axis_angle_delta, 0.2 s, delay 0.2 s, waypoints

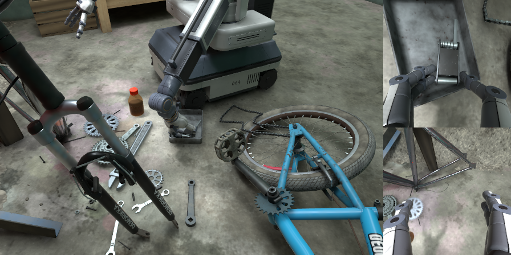R 634 -112 359, 64 7 -76, 12 -99 2, 126, tips 0 -75 145, 12 74 147, -12 74 147. L 334 390 32, -45 -12 -89, -68 69 25, 43, tips 0 31 145, 12 -29 146, -12 -29 146. Camera 681 1176 821, -32 -68 -66, -90 43 0

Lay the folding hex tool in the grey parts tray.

right position: 0.0 0.0 -0.1; rotation: -0.69 0.72 -0.12 0.1; gripper: 12.6; thumb: 0.0 0.1 0.0; index: 0.0 0.0 0.0; middle: 0.0 0.0 -0.1
left position: 0.0 0.0 0.4; rotation: 0.90 -0.09 0.42 0.9; gripper: 4.4; thumb: 0.0 -0.1 0.0; index: 0.0 0.0 0.0; middle: 0.0 -0.3 0.0
